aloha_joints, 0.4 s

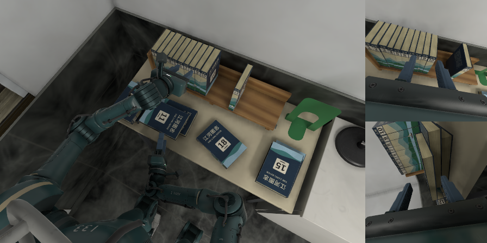R joints 57 -3 -123 86 -33 -81 27, 428 143 842, 91 41 -11, -10 -5 -99, 62. L joints 53 23 -42 104 14 -84 -136, 624 136 1082, 85 -1 -52, -1 -100 0, 42. Torso joints 417. Base. Camera 262 -112 1695, 30 24 -92, 49 -87 -7
[0.927, 0.406, -0.727, 1.818, 0.236, -1.466, -2.381, 0.38, 0.995, -0.057, -2.143, 1.495, -0.572, -1.420, 0.476, 0.56, 0.417, 0.000, 0.000, 0.000]

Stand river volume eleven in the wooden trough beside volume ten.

[0.926, 0.407, -0.727, 1.818, 0.235, -1.465, -2.381, 0.38, 1.009, -0.108, -2.131, 1.350, -0.550, -1.326, 0.526, 0.56, 0.418, 0.000, 0.000, 0.000]
